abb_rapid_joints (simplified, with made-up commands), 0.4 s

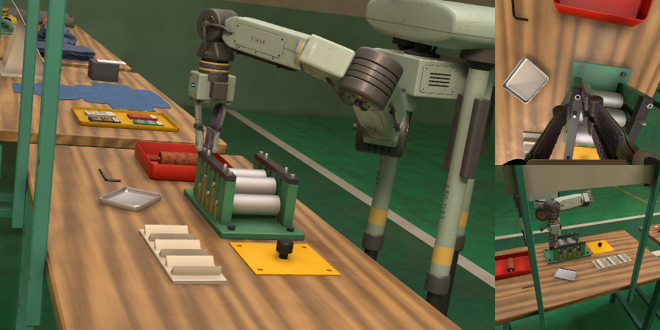R joints -57 111 73 115 63 95 24, 625 -42 131, 0 0 -100, -100 -6 0, 14. Torso joints 618. Base. Camera 1220 1562 474, -39 -90 -22, -92 37 13
MoveAbsJ [-57.2,111.4,72.9,115.3,63.3,95.5,23.7], v10, fine, tool0;
g_MoveTo 14.0;
Set_torso [617.8];
Set_base [0.0,0.0,0.0];

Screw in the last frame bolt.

MoveAbsJ [-57.5,112.2,73.3,115.3,62.7,94.8,-32.0], v10, fine, tool0;
Set_base [0.1,0.1,0.0];
